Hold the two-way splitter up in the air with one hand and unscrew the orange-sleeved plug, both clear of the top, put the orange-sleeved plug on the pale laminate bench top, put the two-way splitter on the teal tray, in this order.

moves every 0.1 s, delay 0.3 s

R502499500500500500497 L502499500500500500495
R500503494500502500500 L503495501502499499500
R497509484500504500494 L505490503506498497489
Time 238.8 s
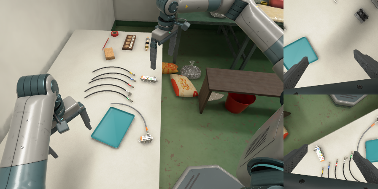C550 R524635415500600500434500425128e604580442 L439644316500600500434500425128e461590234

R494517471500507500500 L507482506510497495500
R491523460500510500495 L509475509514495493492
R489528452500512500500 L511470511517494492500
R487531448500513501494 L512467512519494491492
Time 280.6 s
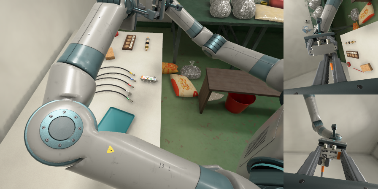C550 R507572416466480408506402519054e594625439 L500577420526551582485586451010e470564283

R500500495525500492500 L501500498475500508500
R499501495525500492500 L500500499475500508500
R500501495524500493500 L500500499476500509500
R500501495524500493500 L500500499476500509500
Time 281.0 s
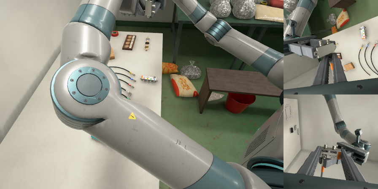C550 R507572415466511407497401489054e593608440 L500577420520575563478567429010e481553296

R500501495523500493500 L500500498477500508500
R501500496516499495500 L501499498484499506500
L502499497493499503510
R500499497495499502500 L501500498505499499500e490500488
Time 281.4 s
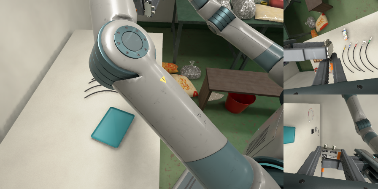C550 R506573415467540414488408462054e591593438 L500577420513591539472542413010e496547314

R499498497485500504500 L500499498515500496500
R500498499478500506500 L499498498522500494500
R501497500475500508500e506543508 L500498498525500492500
R502497502475500508500 L502498498525500491500
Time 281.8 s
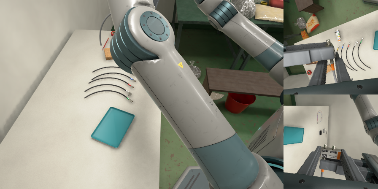C550 R506573414468541414488409461054e590592438 L500577420512591539473540413020e497546314

R502497502475500508500 L502498498525500491500
R503497502475500508500 L502497499525501492500
R502498502475500508500 L501497499526501492500e465532461
R502499502475500508500 L501498499526501492500
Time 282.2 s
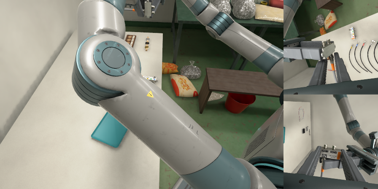C550 R506572415466513407496401488054e593607440 L500577420519576562478565427020e482552297

R502499502475500508500 L501498498526500491500
R502499502475500508500 L501498498525500491500
R502499502475500508500 L501498498525500491500
R502499503475500508500 L501498499525500492500
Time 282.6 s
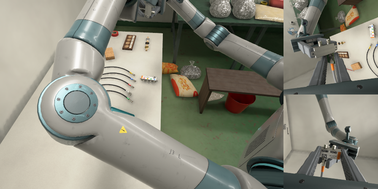C550 R507572416466487407504401513054e594619440 L500577421524556579483583446020e474559287

R502499503476500508500 L501498499524501493500
R502499502482500506500 L502498498517501495500
hold
hold
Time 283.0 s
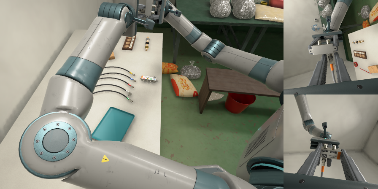C550 R507572417468455416514411543054e594640435 L500577421528526592492597475020e465574276

hold
R502499499
hold
R501499498504500499500 L501500500496500501479
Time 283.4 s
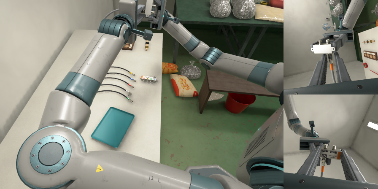C550 R507572418470447421516415551054e594645433 L500576420529518594494598483020e463577274

R500499497512500496500 L501500499489500503500
R501498496519500494500 L502500499481500506500e511475516
R501497495524500493500 L502499499477500507500
R501498495525500493500 L502499498475500508500
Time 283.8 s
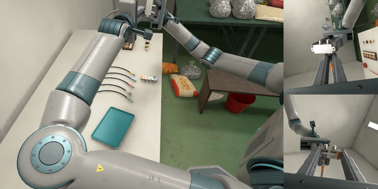C550 R507573418469450419515413547054e594643434 L500577420529522593494598479010e464576275

R501499495526500492500 L501500498475500508500
R500499495525500492500 L501500498475500508500
R500499495525500492500 L501500498475500508500
R500500495525500492500 L501499498475500509500
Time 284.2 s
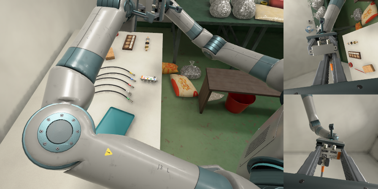C550 R507572416466477409507403522054e594627439 L500577420527548584486588454010e469565282

R500500495525500492500 L500499499475500509500
R500500495525500492500 L500499499476500509500e541472548
R500501495525500492500 L499499499476499508500
R500501495524499492500 L499499499476499508500
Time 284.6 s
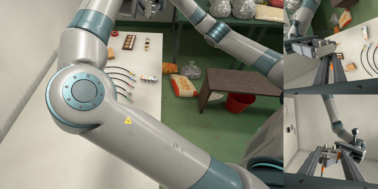C550 R507572415465507406498400493054e593610440 L500577420521572566478569431010e479554294

R500501495524499492500 L499499498476499509500
R500501495520499494500 L500499498480500507500
L501499498488500505500
R501500496501500500500 L501499498499500501510
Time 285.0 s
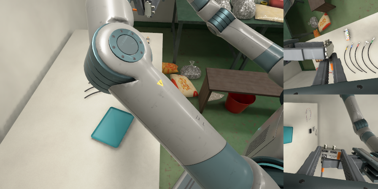C550 R506573415467536413489407465054e591594438 L500577420514589542474545415010e494547311

R500499497489500503500 L500499498511500498500
R500498498481500506500 L499499498520500495500
R500497500477499507500 L499499497524500493500e450513448
R501497501475500508500 L501498498525500491500
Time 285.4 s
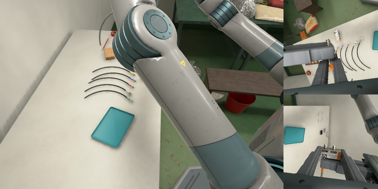C550 R507573414468543415487410459054e591591438 L501577420512593536472538412020e499546316

R502497501475500508500 L502497499525500491500
R503497502475500508500e507545503 L502497499526500491500
R503497502475500508500 L502498499526500491500
R502498502475500508500 L501498499526500492500
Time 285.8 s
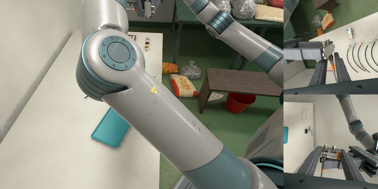C550 R506573415466516407495401484054e592606440 L500577420518579559476562425020e484551299

R502498502475500508500 L501497499525500492500
R502499502475499508500 L501497499525501492500e474537470
R502499503474499508500 L501498499525501491500
R502499502474500508500 L501498498525501492500
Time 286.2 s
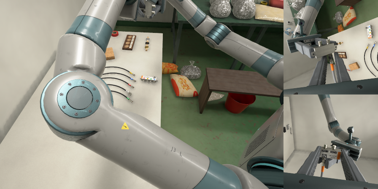C550 R507572416465487407504401513054e595621440 L500577421524556579483583446020e472561285

R502499502475500508500 L501498498525500492500
R502499502479500507500 L501498498521500493500
hold
R502499500498500501500 L502498499502500499479
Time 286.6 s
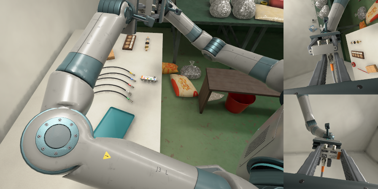C550 R507572417468458415512409541054e595638436 L500577421528530591491596472020e465572276

R501499497510500497500 L503499499490500503500
R501498496519500495500 L503499499482500506500
R501498495524500493500 L503500499477500507500
R500498495525500492500 L502500498476501508500
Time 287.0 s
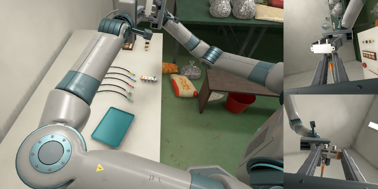C550 R507572418470450419515413547054e594643434 L500577420529522593494598479010e464575275

R500499495526500492500 L502500498475501508500e523465531
R500499495526500492500 L502500498475501508500
R500499495526500492500 L502499498475500508500
R500500495525500492500 L502499498475500509500
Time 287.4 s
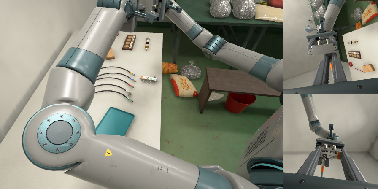C550 R507572416467477409507403522054e594627439 L500577420526548584486588455010e469565282

R500500496525500492500 L501499499475500509500
R500501496525500492500 L501500499475500508500
R500501495525500492500 L500500499475500508500
R500501495524500492500 L500500498475500508500
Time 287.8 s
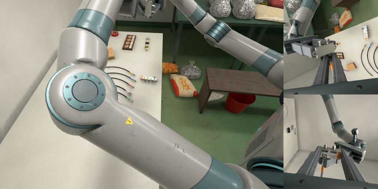C550 R507572415466507406498400493054e593610440 L500577420521572566479570432010e479554294

R500501495524500493500 L499499498476500509500
R501501495520500494500 L500499498480500507500
hold
R501500496505499498500 L500499498495499503500
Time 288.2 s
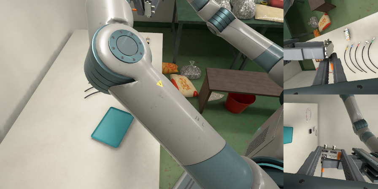C550 R506573415467537413489407465054e591594439 L500577420514589542473545415010e494548311

hold
hold
hold
R501499497492500502500 L501499498508500498510
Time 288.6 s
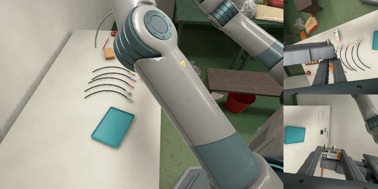C550 R506573415469547417486412455054e590589437 L500578420510594533472534410010e502547319

R502498499484500505500 L502499498516500495500e463504462
R501498500477500507500 L502499497522500493500
R500497500475499508500 L501498497525500492500
R501497501475499508500 L502498498525500492500
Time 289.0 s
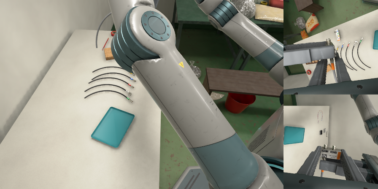C550 R507573415468541415488409461054e591592438 L500578420512591539473540413020e497547314

R502497502475500508500 L502497498526501491500
R503498502475500508500e505546502 L502498499526501491500
R503498502475500508500 L501498499526501491500
R502498502475500508500 L501498498525500492500
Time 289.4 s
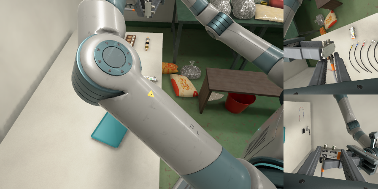C550 R506572415466513407497401488054e592607440 L500577420519576562477565427020e482552297

R502499502474500508500 L501497498525500492500e472536468
R502499502474500508500 L502497498525500492500
R503499502475500508500 L501498499525501492500
R502499503475500508500 L501498499525501492500e481538480
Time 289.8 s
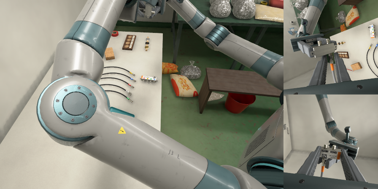C550 R507572416466483408505401516054e595623440 L500577420525553581484585449020e471562284

R502499503476500508500 L501498499524501492500
R502500501483499506500 L502498498517500494500
R502499500492499503500 L502499498508500497479
R502498498505500499500 L502498499496500501500
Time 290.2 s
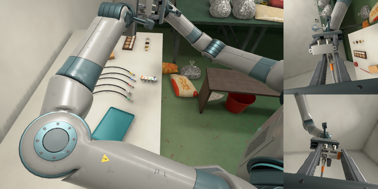C550 R507572418468455417514411543054e595640435 L500577421529526592492597475020e465573276

R502498497515500496500 L503500499485500505500
R501497496521500494500 L503500499479500507500
R501498495524500492500 L502500498476500508500
R500498495525500492500 L502500498475500508500
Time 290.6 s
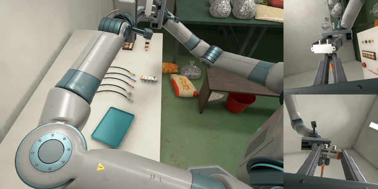C550 R507572418469453417514412545054e594641435 L500577420529524593493597477010e465573275

R500499495526500492500 L501500498475500508500
R500499495526500492500 L501500499475500508500
R500500495526500492500 L501500499475500508500
R500500495525500492500 L501500498475500508500
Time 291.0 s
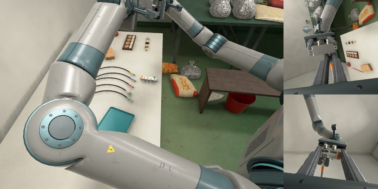C550 R507572416467480408506402519054e594625439 L500577420525551582485586451010e470563283

R500500495525500492500 L500500498475500508500e539471547
R500500495524500492500 L500499498475500508500
R500500495524500492500 L500499499475500509500
R500501495524500492500 L499499499476500509500
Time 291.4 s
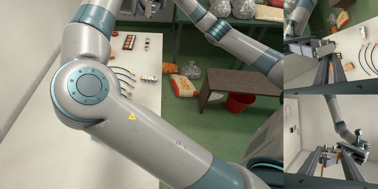C550 R507573416466507406498400493054e594612440 L500577420521572566479570431010e478556292

R500501495523500493500 L499500499477500509500
R500501496516499495500 L499499498484500506500
R501500496
hold
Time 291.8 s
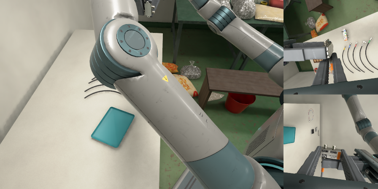C550 R506573415467540414488408462054e591592438 L500577420514591539473542413010e497547314

hold
hold
L500499498
R502499497497500501500 L501499499504500500510
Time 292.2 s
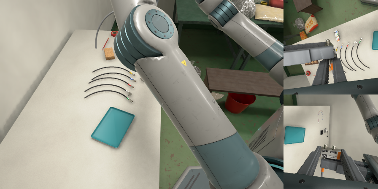C550 R506573415469546417486411456054e590589437 L500578420511594532472534410010e502547319

R502498498489500503500 L501499499511500498500
R501498499482500505500 L502499498518500495500
R500497500477500507500 L501499497523500493500e451511448
R500497501475500508500 L501498497525500491500
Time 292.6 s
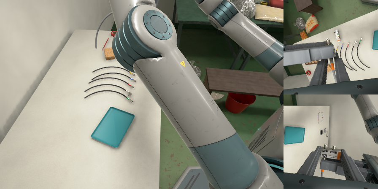C550 R507573415468543416487410459054e591591438 L500577420511593536472538412020e500546316

R501497501475500508500 L502497498526500491500
R503498502475500508500 L502497498526500491500
R503498502475499508500e504547499 L502497499526500491500
R502498502475500508500 L502497499525501491500
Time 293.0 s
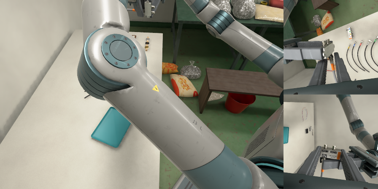C550 R506573415466521408494402480054e592601440 L500578420517581556476558423020e488549303

R501498502475500508500 L502498499525501492500
R502498502475500508500 L501498499525501492500e473536470
R502499502474499509500 L501498498525500492500
R503499502474500509500 L501498498525500492500
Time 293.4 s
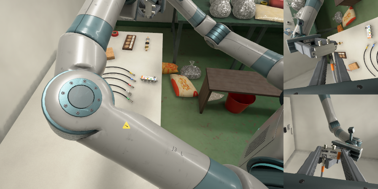C550 R507572416465488407504401512054e595621440 L500577421524557579483582446020e473561286

R502500502475500508500 L501498498525500492500
R502500503479500507500 L501498499522500493500
R502500502486500504500 L502498499514501495500
R502499500497500501500 L502498499503501499479
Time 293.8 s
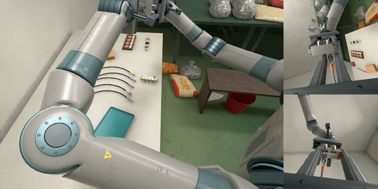C550 R507572417468458415513409540054e595638436 L500577420528530591491595471020e466571276

R502498497509500498500 L503499499491500503500
R502497496518499495500 L503499499483500506500
R501497495523499493500 L503499498478500507500
R500498495525500492500 L502500498475500507500
